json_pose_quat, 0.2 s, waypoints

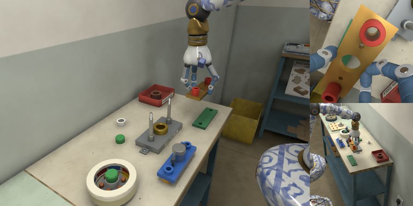R 472 -31 133, -8 -1 -100, 100 -2 -8, 31, tips 0 -45 146, 5 11 139, -5 11 140. Base. Camera 252 610 431, 46 -75 -47, -86 -52 0
{"arm": {"position": [0.472, -0.031, 0.133], "rotation": [0.024, -0.714, -0.699, 0.031], "gripper": 0.031, "thumb": [0.000, -0.045, 0.146], "index": [0.005, 0.011, 0.139], "middle": [-0.005, 0.011, 0.140]}, "base": [0.000, 0.000, 0.000]}

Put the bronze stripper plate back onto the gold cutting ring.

{"arm": {"position": [0.492, 0.007, 0.144], "rotation": [0.029, -0.712, -0.701, 0.036], "gripper": 0.016, "thumb": [0.000, -0.004, 0.130], "index": [-0.018, -0.010, 0.116], "middle": [0.019, -0.011, 0.116]}}
